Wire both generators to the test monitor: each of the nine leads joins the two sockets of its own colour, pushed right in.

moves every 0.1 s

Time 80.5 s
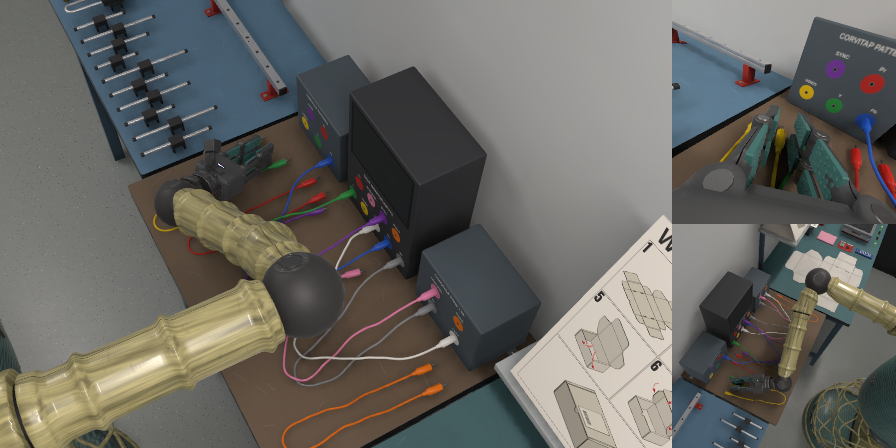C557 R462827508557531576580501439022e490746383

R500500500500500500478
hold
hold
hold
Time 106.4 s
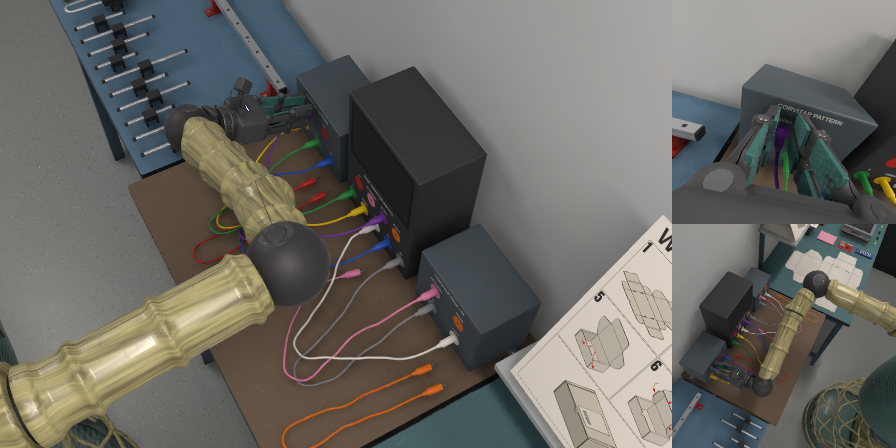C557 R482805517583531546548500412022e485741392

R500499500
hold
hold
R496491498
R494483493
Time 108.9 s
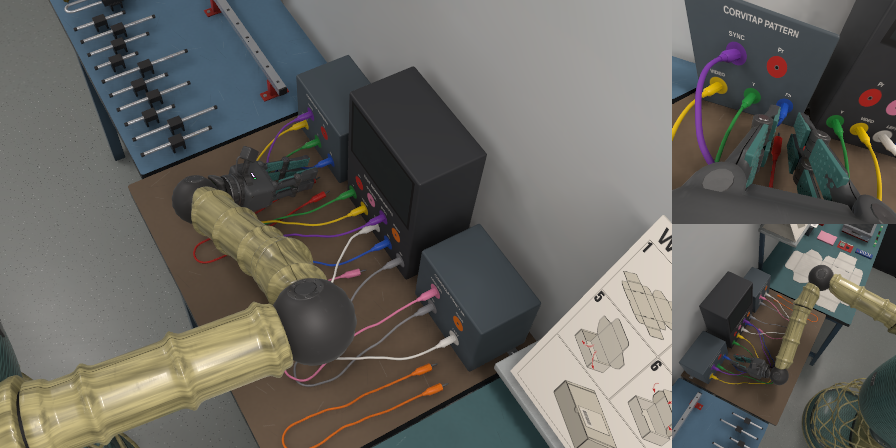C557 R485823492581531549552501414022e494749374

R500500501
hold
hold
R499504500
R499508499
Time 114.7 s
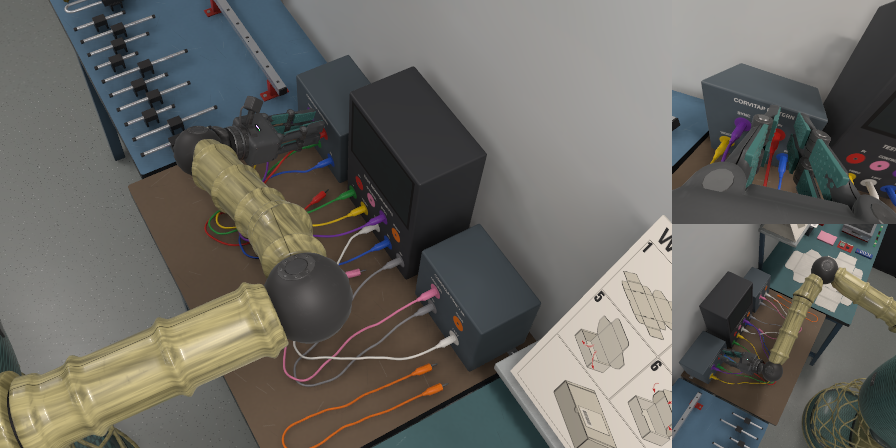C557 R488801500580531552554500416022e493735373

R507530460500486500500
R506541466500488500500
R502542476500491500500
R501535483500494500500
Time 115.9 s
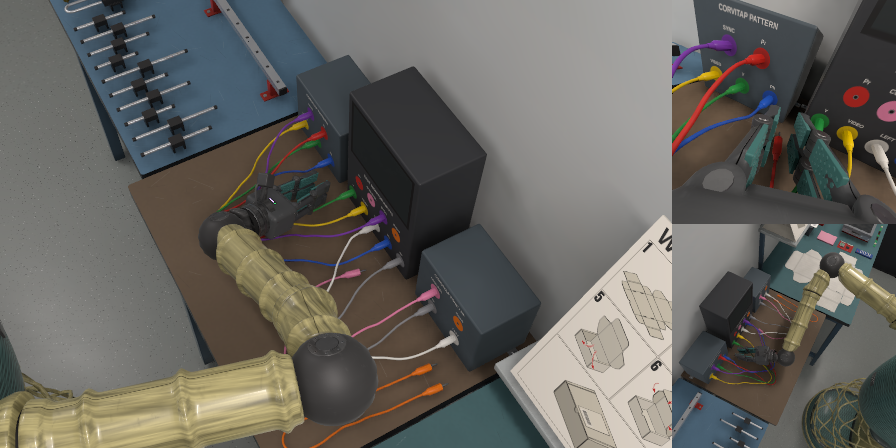C557 R490824483567531568571501429022e500747352

R499509499500498500500
R499507500500498500500
R500504500
hold
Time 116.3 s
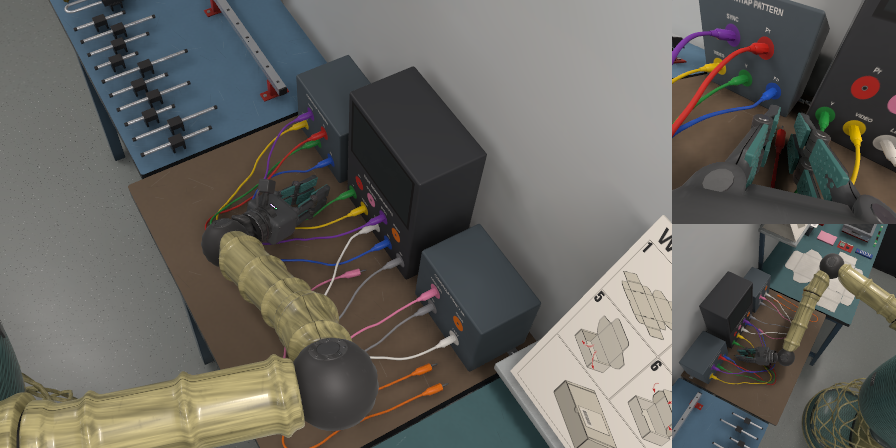C557 R490827483565531569572501431022e500748352

hold
R500500500500500500478
hold
hold
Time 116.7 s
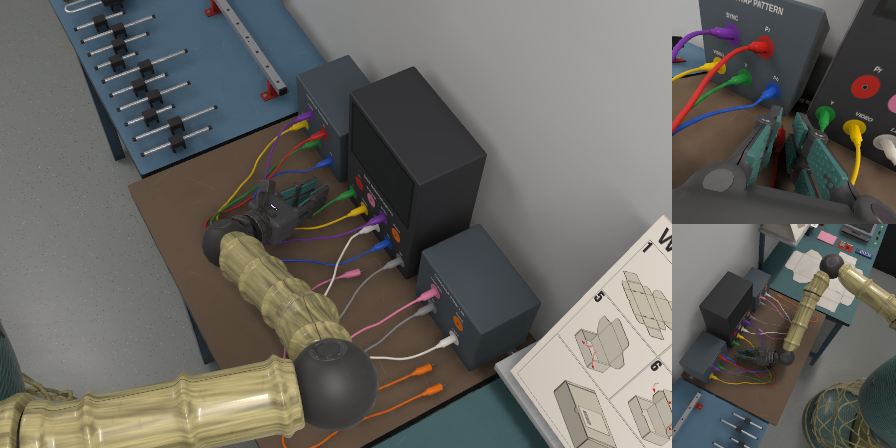C557 R490827483565531569572501431011e500748352

hold
hold
hold
R500485500e500485499
R501471498500502500500
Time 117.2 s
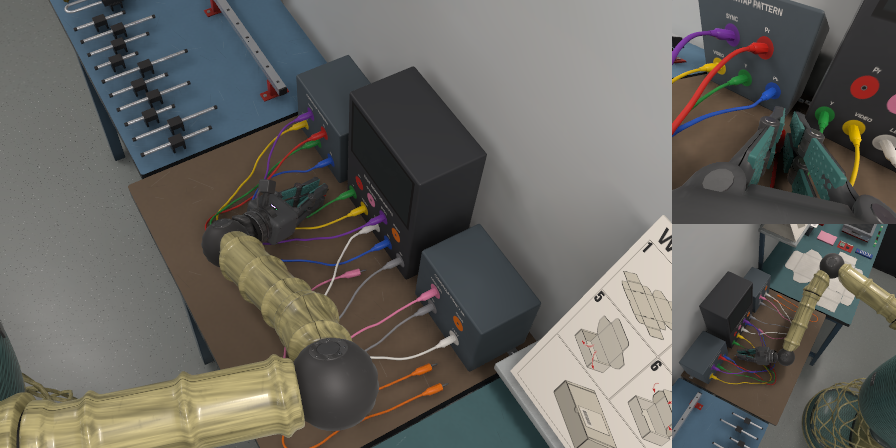C557 R490825483565530569573501431011e500746352

R506466490499508500500
R512470481500514500500
R516472479500516500500
R516475479500516500500
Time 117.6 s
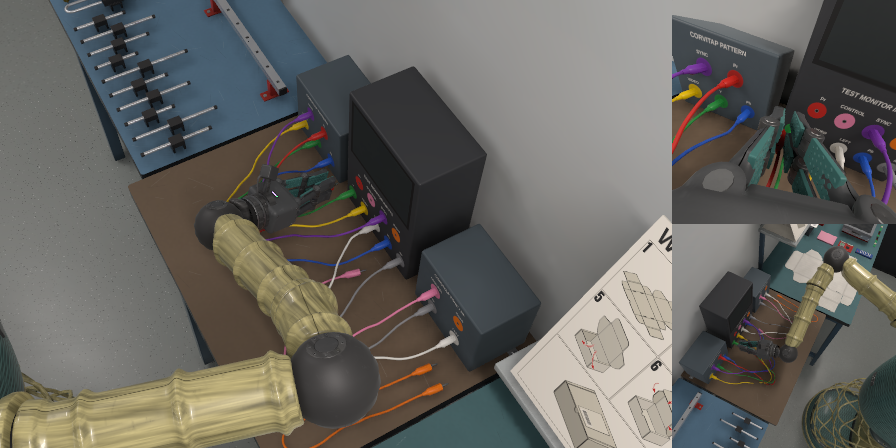C557 R495812476575531558561501420011e500738349

R514480484500514500500
R512486490500510500500
R511492497500506499500
R509496502
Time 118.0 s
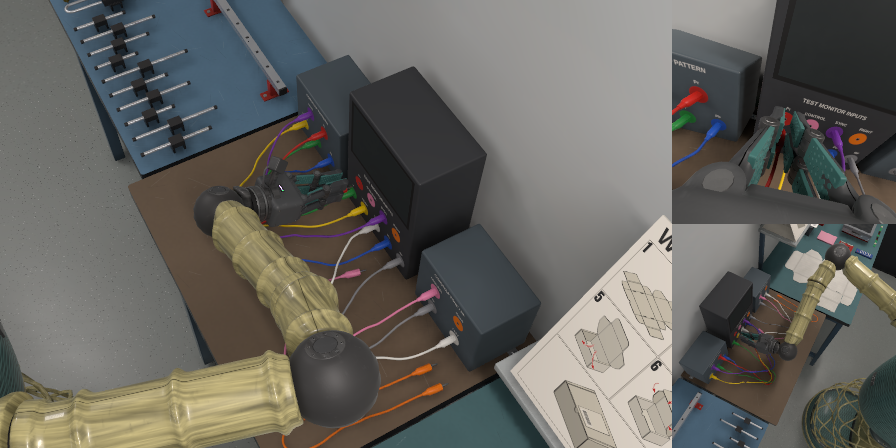C557 R499806471583531546549501413011e500736349

R505499502
hold
R500500500
hold
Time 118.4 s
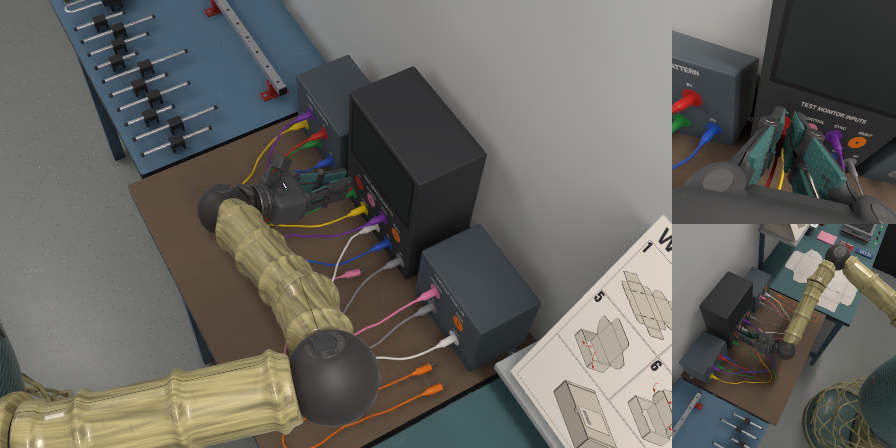C557 R501805472584531545547501412011e500736349

hold
hold
R504499502500499500500
R507499503500498500500
R510500505
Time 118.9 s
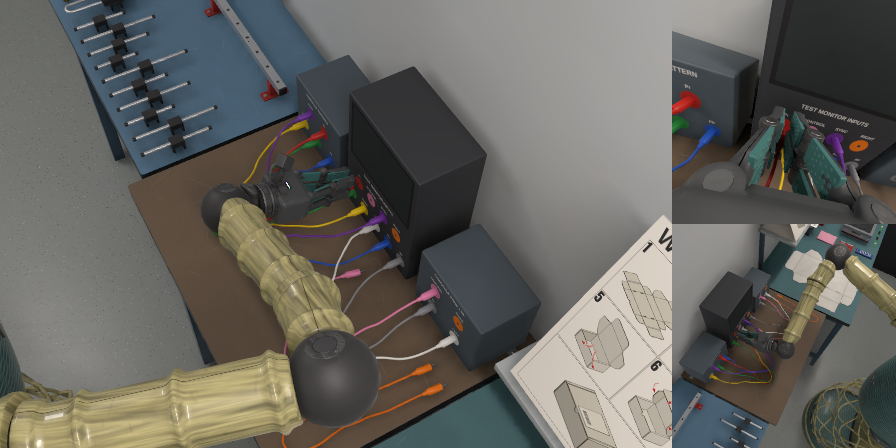C557 R503805473583531546549501413011e500735348

R510500506501499499500
R511500507
R512500507501500498500
R510500506
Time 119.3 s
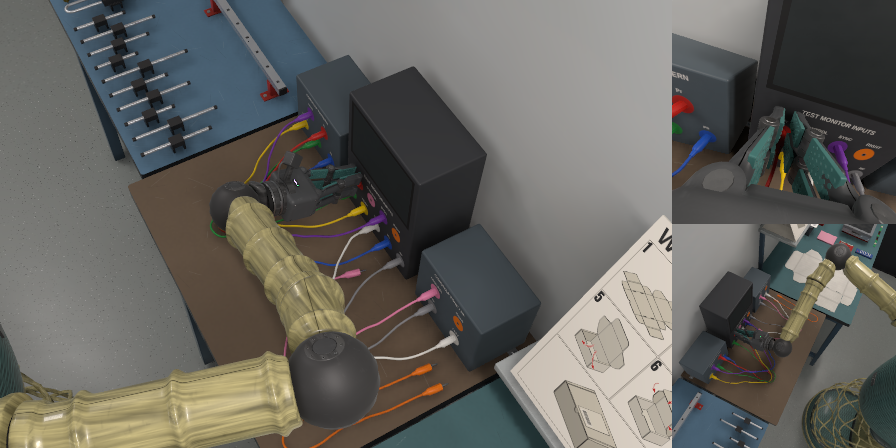C557 R506805474583531547549501413011e500736348

R508500505
R505500503501500499500
R501500501500500500500
R500500501
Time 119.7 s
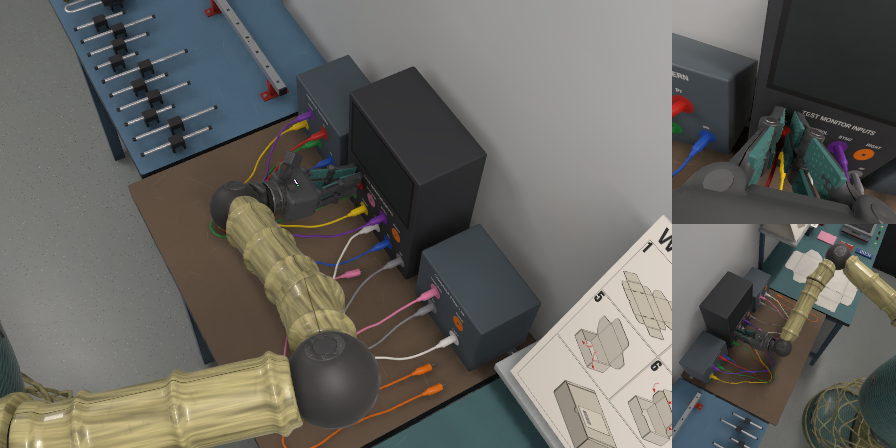C557 R506805474583531547549500413011e500736348

R500500501500500500500
hold
hold
R500500501500500500511
hold
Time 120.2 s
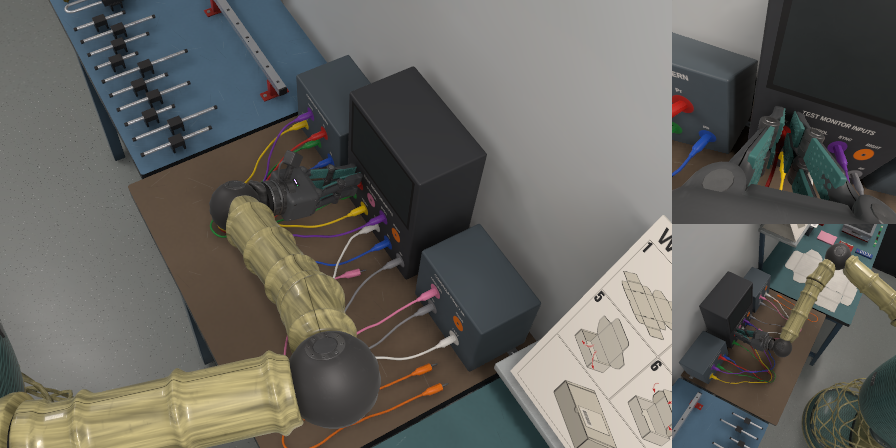C557 R506805474583531547549500413013e500735348

hold
hold
hold
hold
R497491498
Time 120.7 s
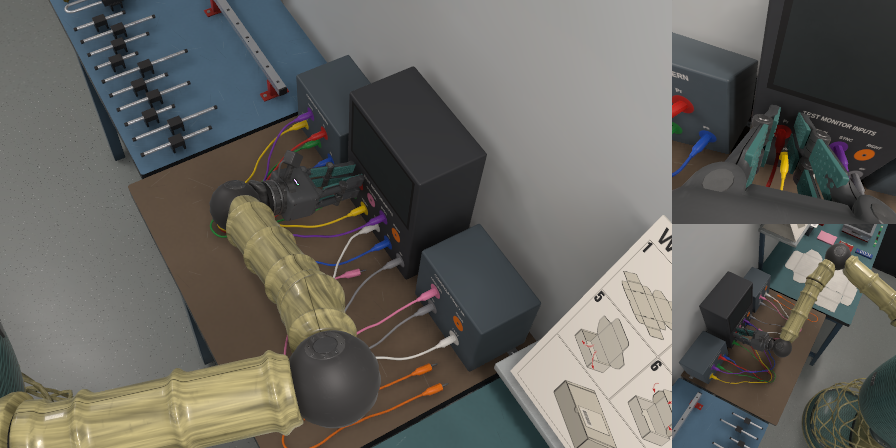C557 R506805474583531547549500413022e500736348

R494483494500500500484
R495485481500504500500
R499494467500507500500
R503500458500510500500
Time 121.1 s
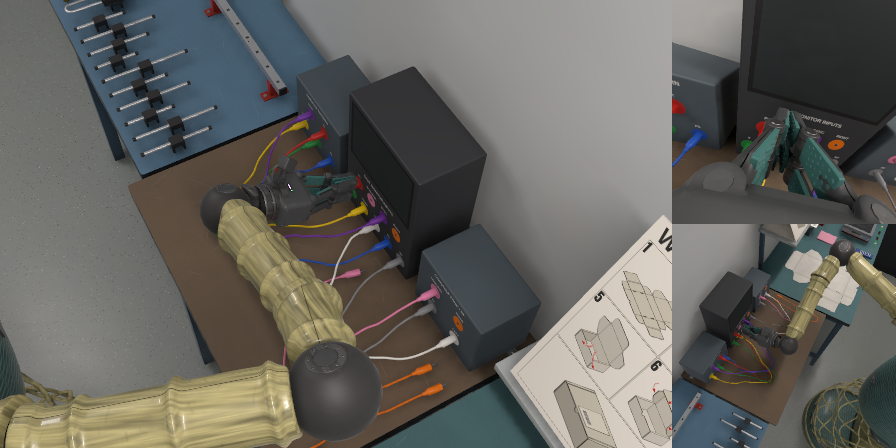C557 R505800464586531541543500410002e501732343

R504505454500511500500e502501480
R503511455500511500500
R503516458500510500500
R503524465500509500500
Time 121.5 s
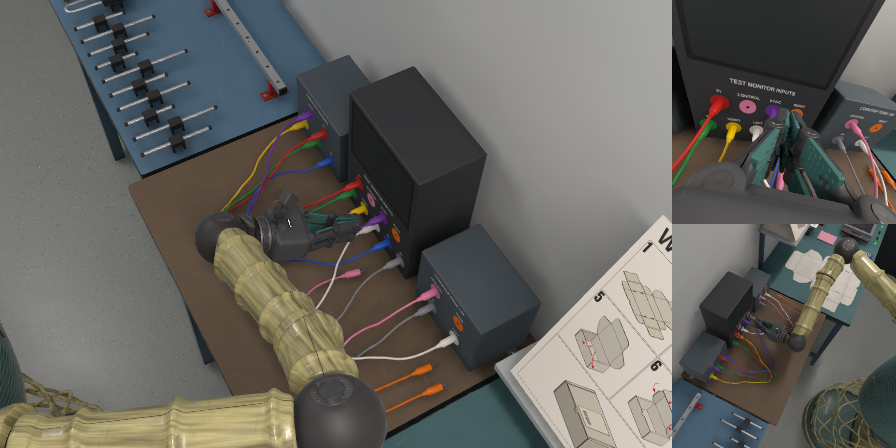C557 R506804448590531530531501405002e502735334

R502530474500507500500
R501528483500505500500
R500522488500503500500
R500519493
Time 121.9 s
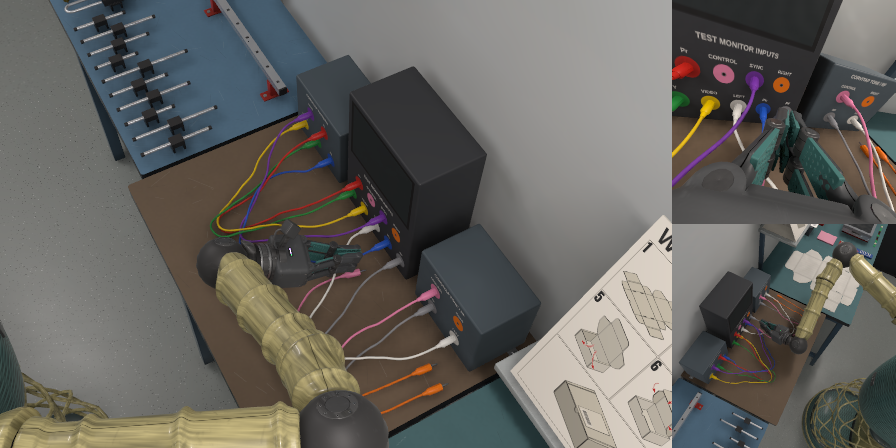C557 R506816438592531523524501403002e503742331

R500518498500501500500
R500517501
R499515501
R498508504500498500500
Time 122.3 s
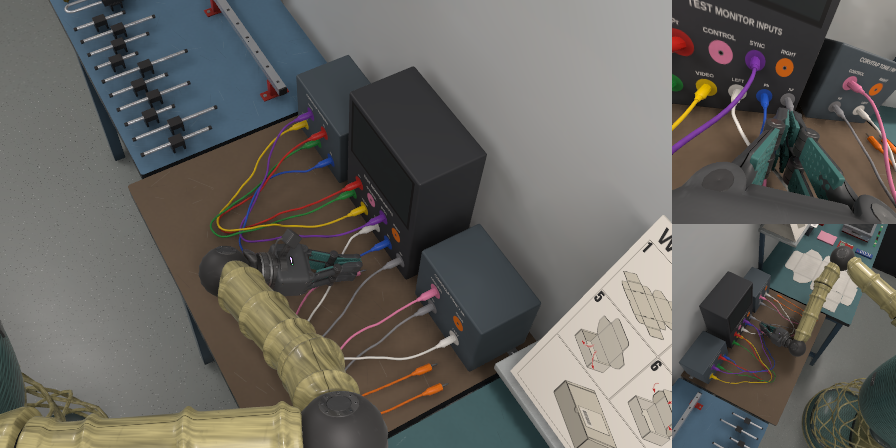C557 R506823439592531522523501403002e503747333

R497503507500496500500
R498500507500496500500
R499500505500497500520
hold
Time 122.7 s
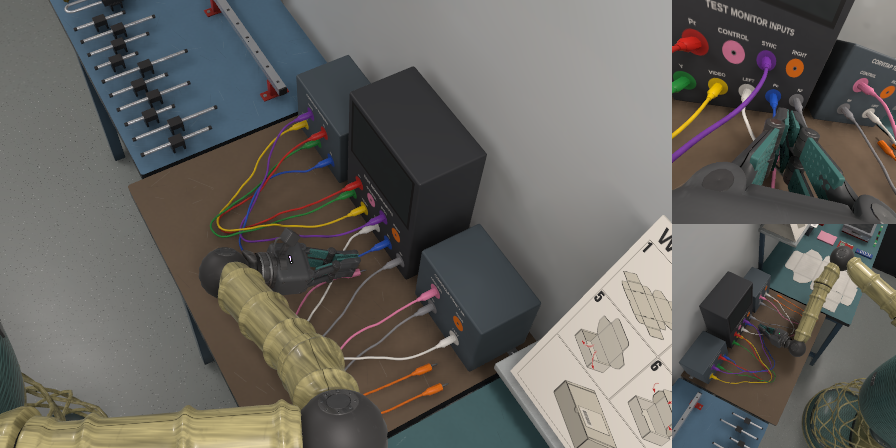C557 R506823441591531527528501404008e503747334

hold
hold
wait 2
R499503500
R498506500
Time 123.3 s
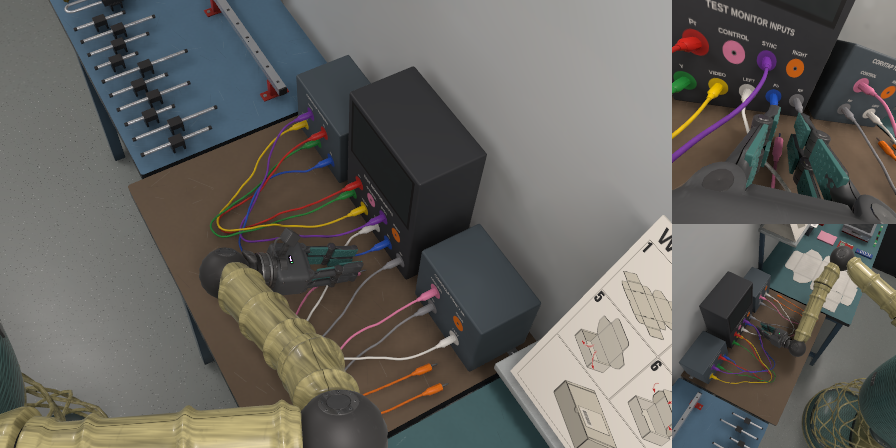C557 R506824441591531527528501404022e503747334

R498507499
R499505499
hold
hold
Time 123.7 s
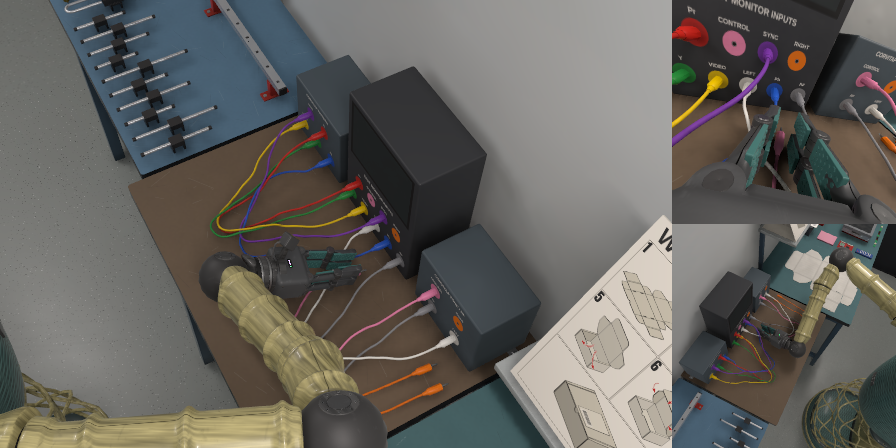C557 R505826441591531527528501404022e503748334

hold
R499502500499499500500
R499503500499498500478
hold
hold
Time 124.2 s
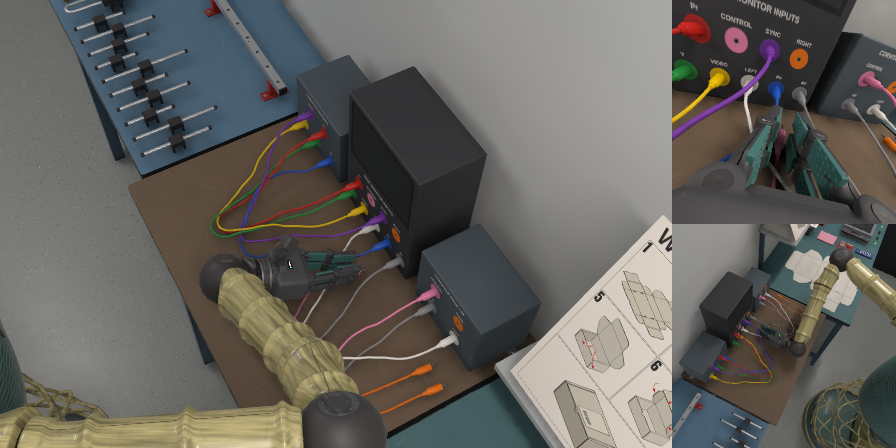C557 R505827441591531528530500404011e503748334

hold
hold
hold
R500494500
R500488499
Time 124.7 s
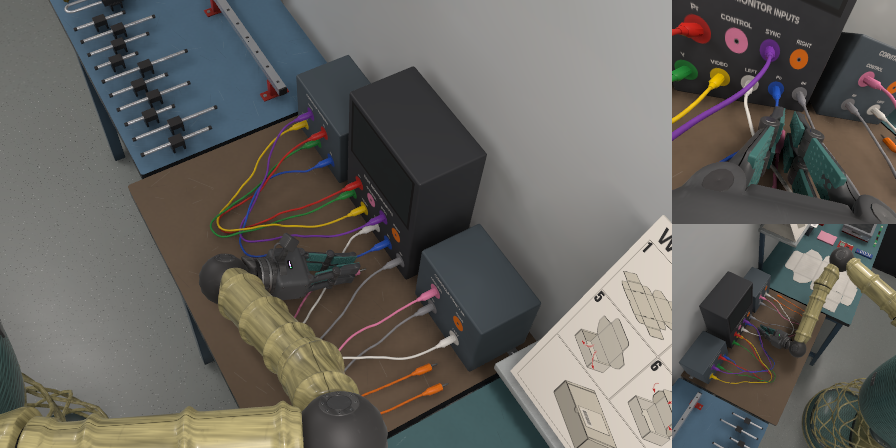C557 R505827441591531528530500405011e503748334

R501489494
R502492491
R502484496
R500472505501498500500
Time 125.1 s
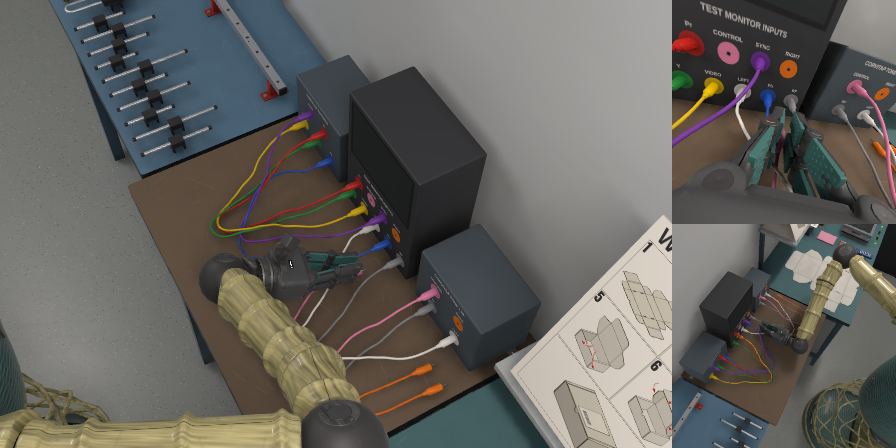C557 R506821438591531529530500405011e503744330

R498462514500497500500
R498457518500496500500
R498460524500494500500e497471503
R497468529500492500500
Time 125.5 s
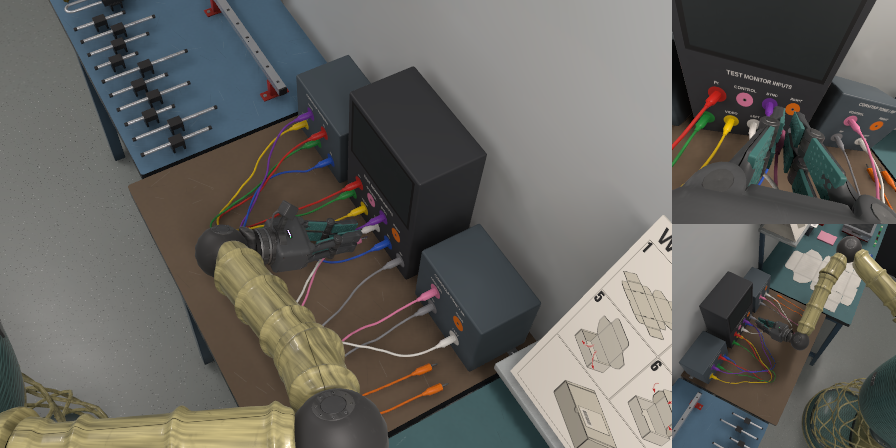C557 R505806444589531533535501406011e502733330

R496487532500491499500
R497506532500491500500
R500514526500493500500
R502511519500495500500
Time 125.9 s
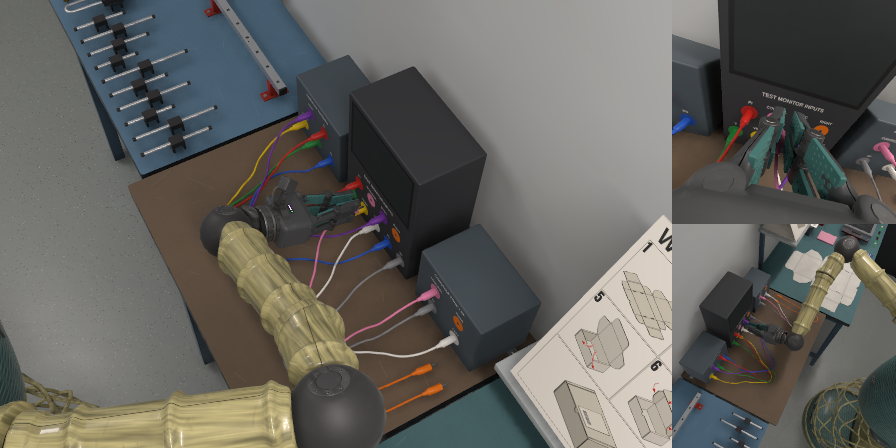C557 R505803459584531544547500412011e501732336

R504506512
R506502506
hold
R501500501
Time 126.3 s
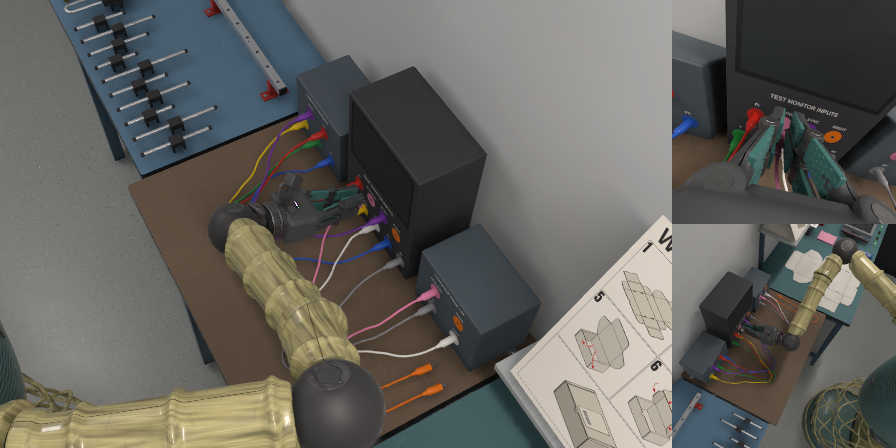C557 R506804462583531546549500413011e501733337

hold
hold
R502500501
R505500502
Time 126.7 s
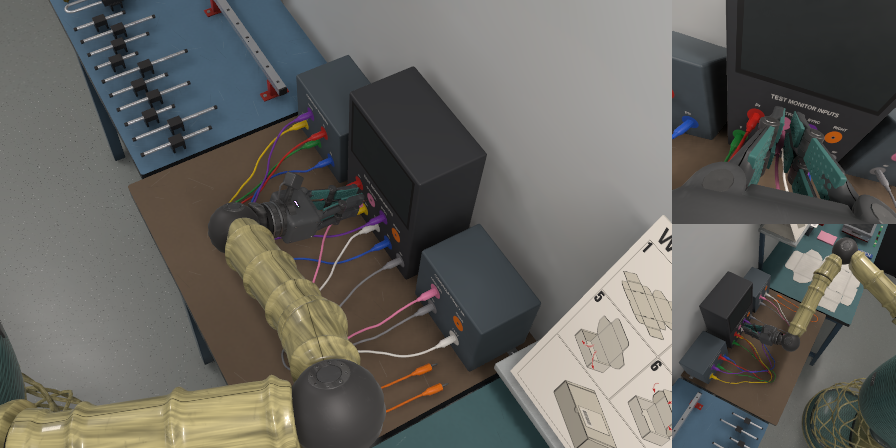C557 R506804462583531546549500413011e501733338

R507500504
R507500504
R507499505501500499500
R509499506501500498500
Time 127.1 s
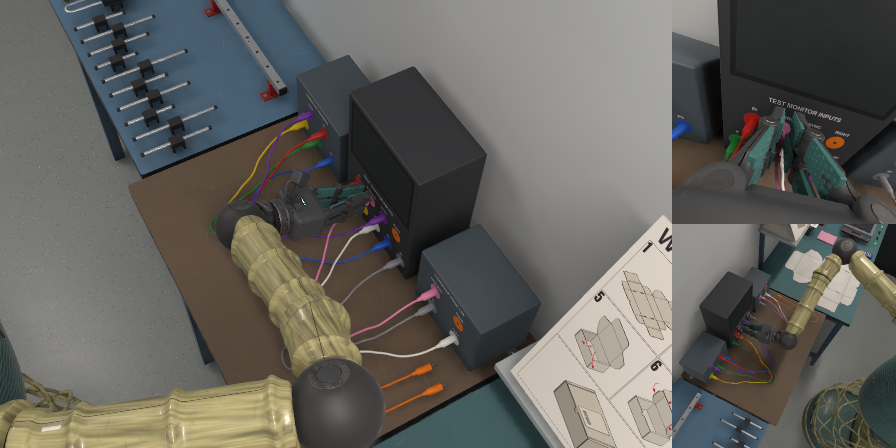C557 R509805464583531546548500413011e501733338

R510499506
R511499506501499498500
R509499505
R508499505
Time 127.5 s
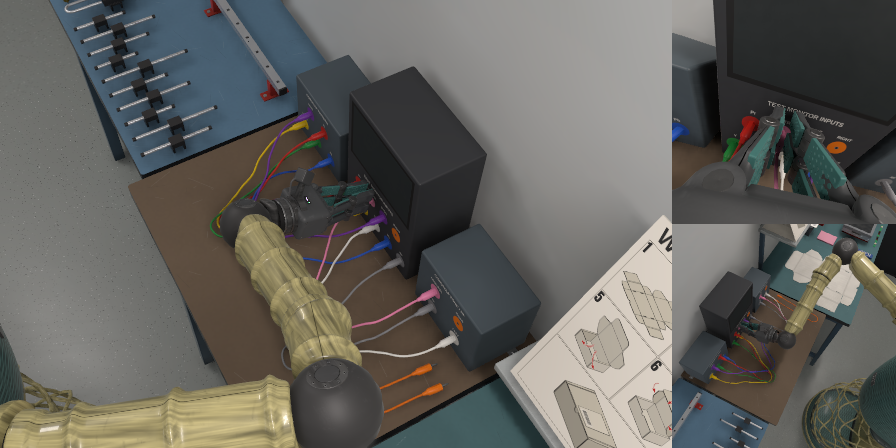C557 R511805465583531547549500413011e501733338

R504499503501501499500
R501499501501501500500
hold
R500499501
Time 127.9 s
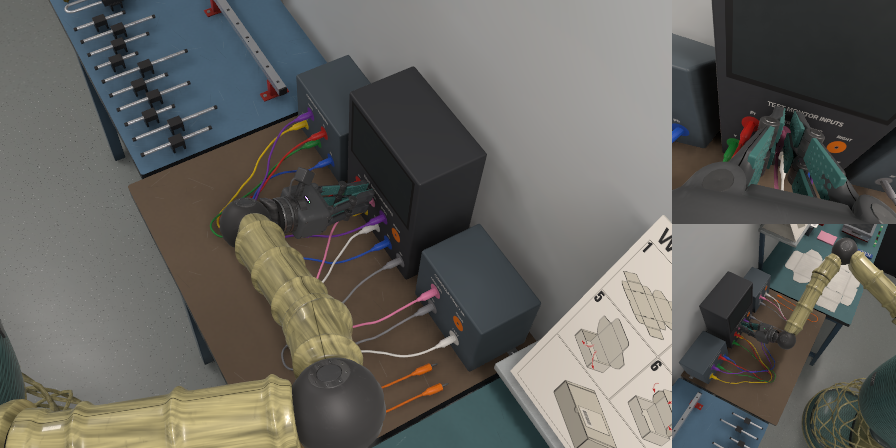C557 R511805465583531546549501413011e501733338

hold
hold
R501499501500500500511
hold
hold
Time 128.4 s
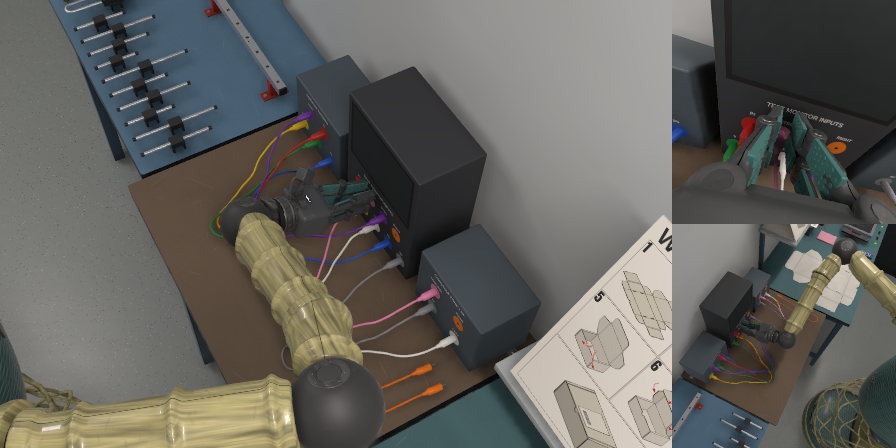C557 R511804465583532546548500413016e501733338

R499501500
hold
hold
hold
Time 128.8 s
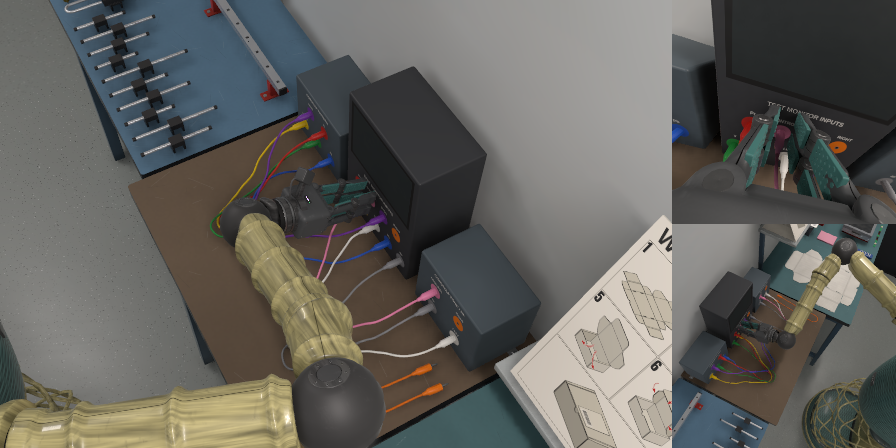C557 R511805465583531546548501412022e501733338

R497489498
R495481493
R502485477
R512495462500501500500
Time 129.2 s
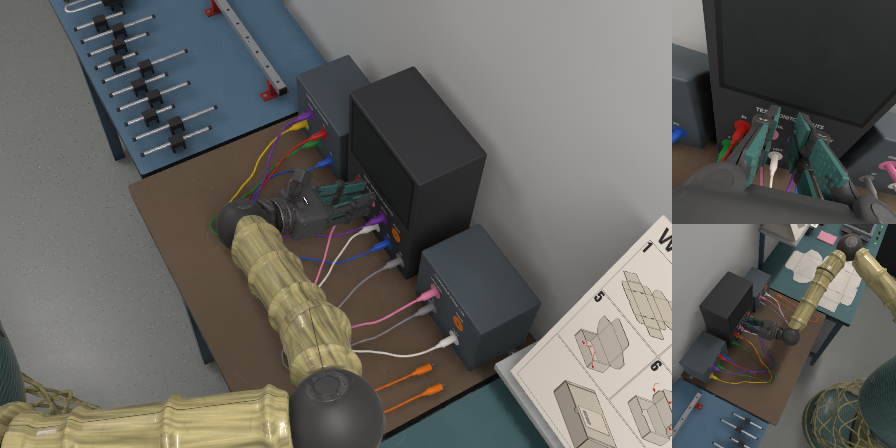C557 R511799458583531546548500412022e501730333

R519500453
R520501450500502500500
R519501450
R518501451500502500500
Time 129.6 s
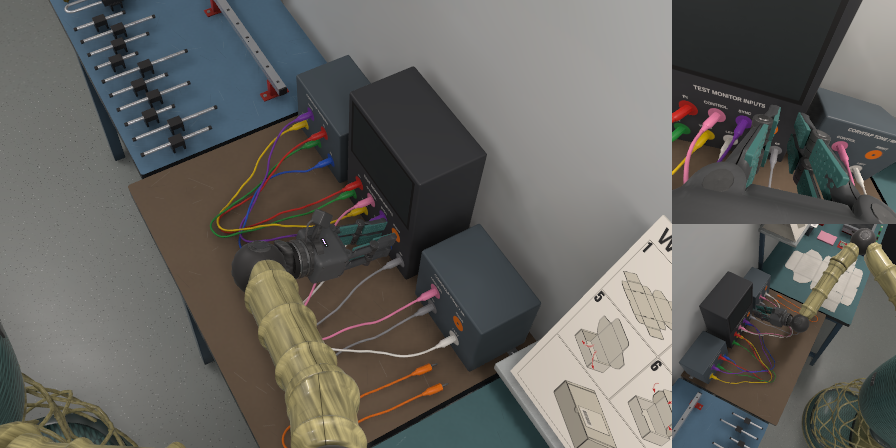C557 R519799439584531544547501412022e501729310

R518502451500502500500e491499450
R519503450500502500500
R518502450500502500500
R519503450500502500500
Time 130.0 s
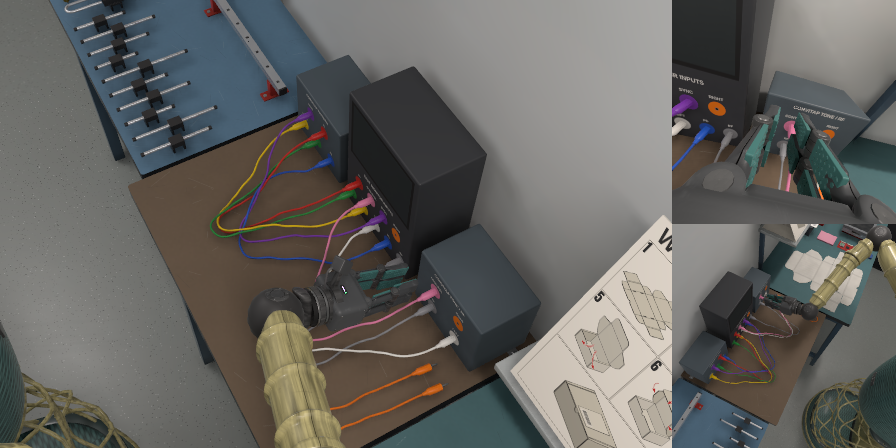C557 R527800418585531542544501410022e496730287

R518510453500502500500
R517518455500502499500
R515523459500502499500
R513524464
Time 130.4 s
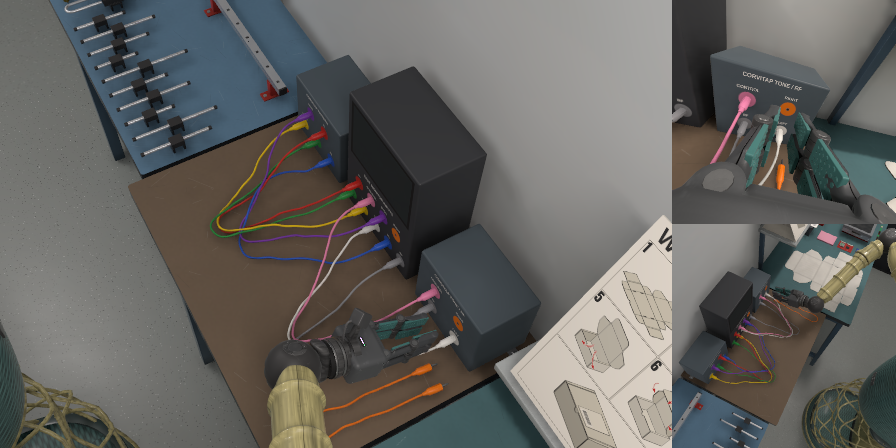C557 R535809396587530540542501409022e489735268

R510521472500501500500
R507516480
R504518490
R501520497
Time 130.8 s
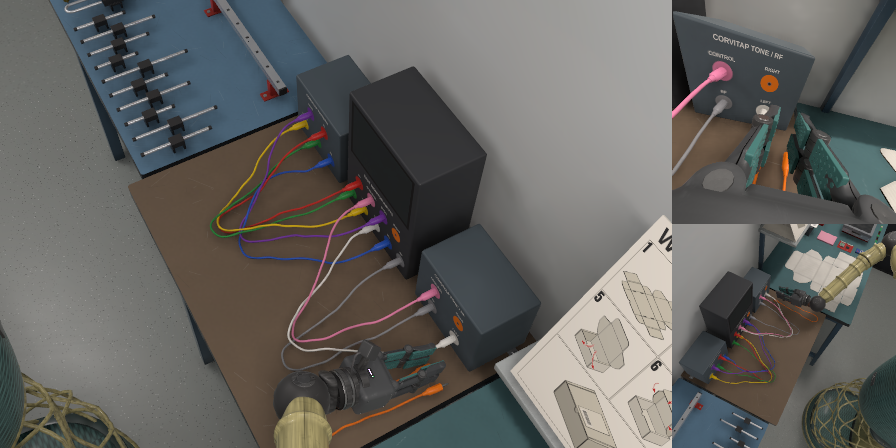C557 R538817389587530539541501409022e486740262

R500520501
R499518502
R497510506
R495503510
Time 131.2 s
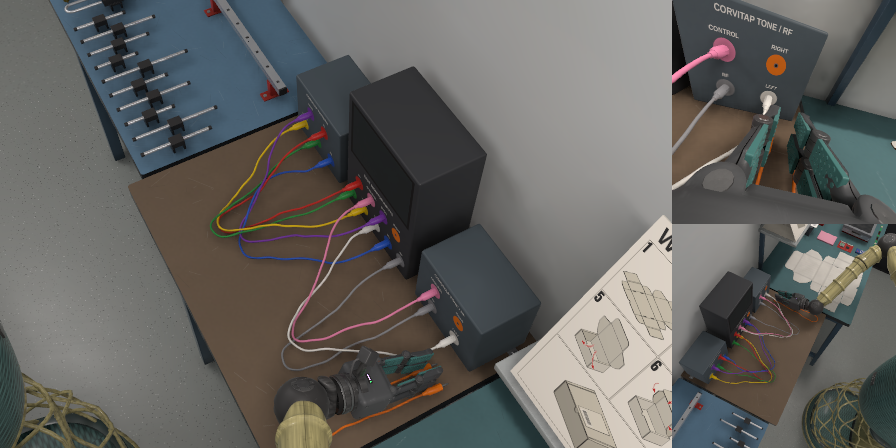C557 R537823390587530539541501409022e488743265

R495499510
R497499507
hold
R499500501
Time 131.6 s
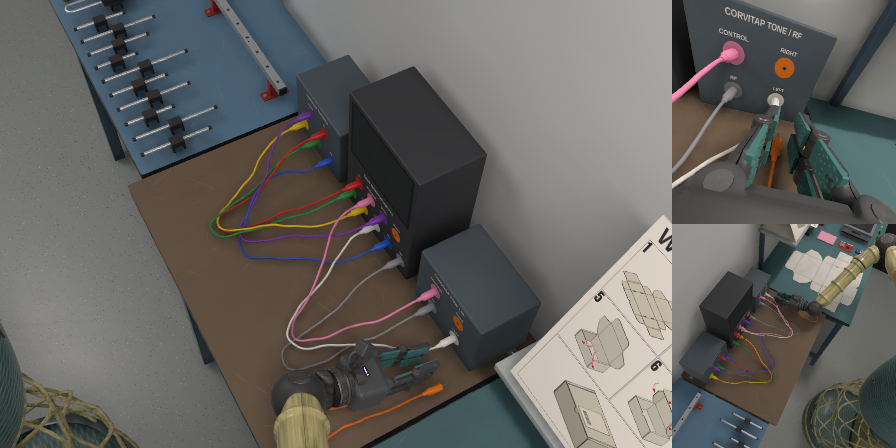C557 R536823393587530539541501409022e489743268

hold
R499499501
hold
hold
hold
R500499501
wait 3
R499504500
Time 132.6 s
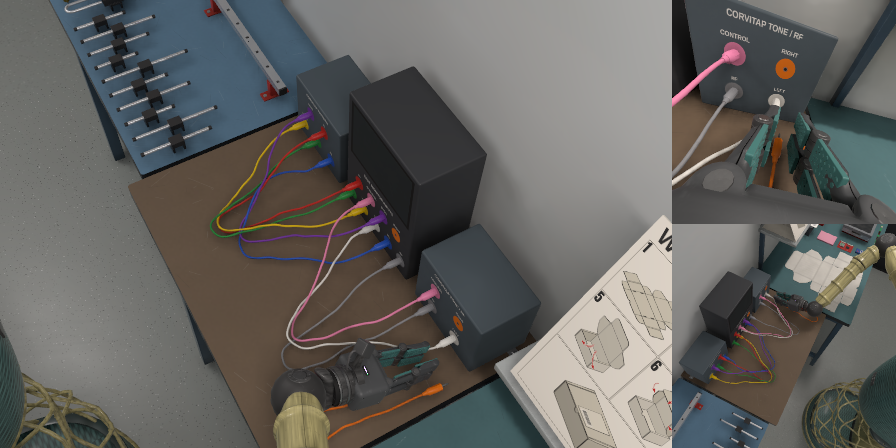C557 R536823393587530539541501409022e489743268

R498508500
R498509500
R499507500500499500500
R499504500
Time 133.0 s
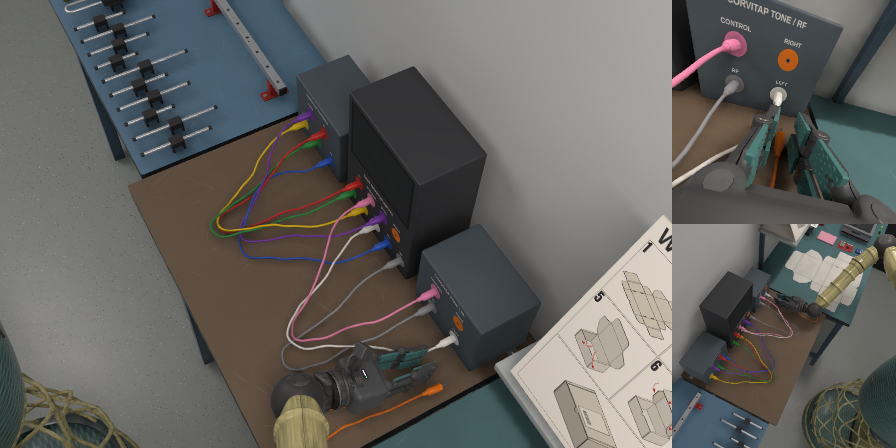C557 R536826393587530540541501409022e490745269

hold
hold
R499500500500500500478
hold
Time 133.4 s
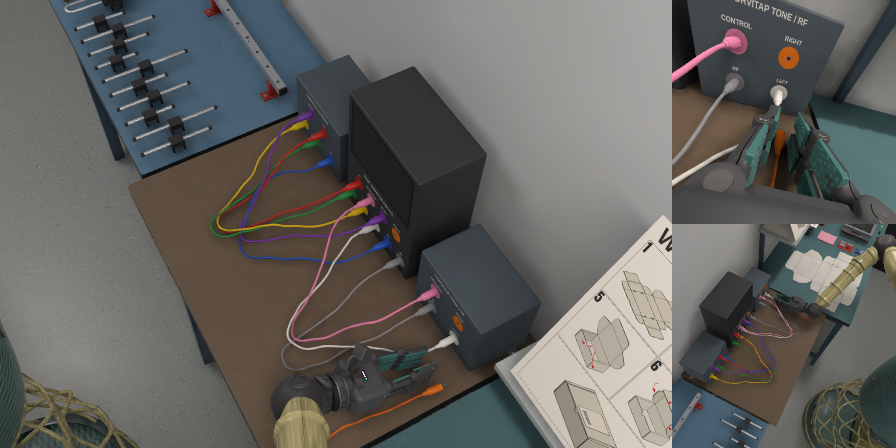C557 R536827393587530540541501409017e490745269

hold
hold
hold
hold
R500493500
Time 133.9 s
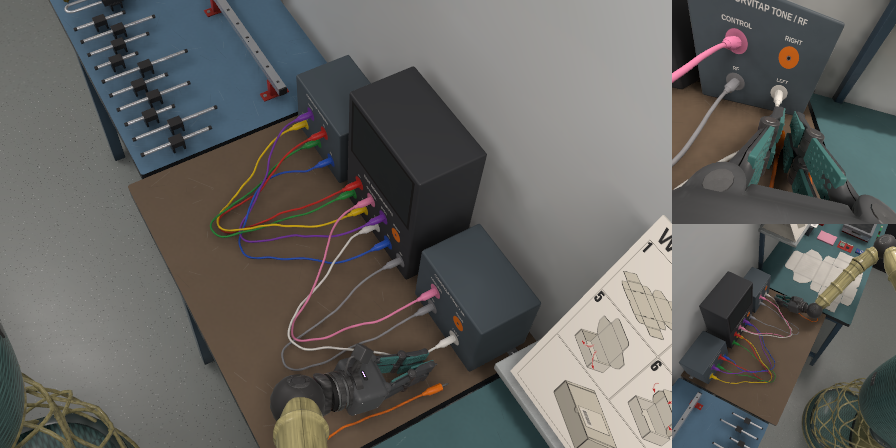C557 R536827393587530540542501409011e490745269

R501488499499500500500
R502489495
R503492493
R501482499
